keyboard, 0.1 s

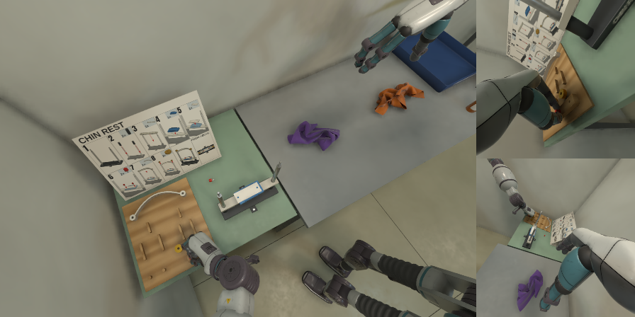R 376 402 447, 0 100 0, -98 0 -22, 119, tips 21 -14 152, 30 130 154, 6 130 155. L -173 806 -6, -52 81 -26, 55 9 -83, 0, tips 21 -41 153, 24 -68 155, 9 -54 90. Base. Camera 837, -2 91 40, 100 2 0

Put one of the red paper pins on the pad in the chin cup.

L> d1 r9 middle 0 0 -1
